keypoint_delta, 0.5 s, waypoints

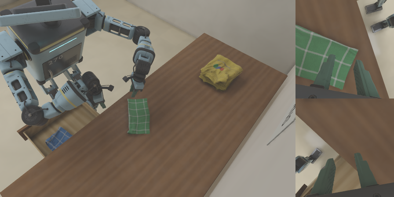R -218 1010 732, 17 98 4, 25 0 -97, 35. L -53 1005 813, -28 96 -7, -26 0 97, 34. Base. Camera 1903, 3 79 61, 100 -4 0

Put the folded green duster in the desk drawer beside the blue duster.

R646543491507500495488500492 L581549410506500513486499510 B500500500
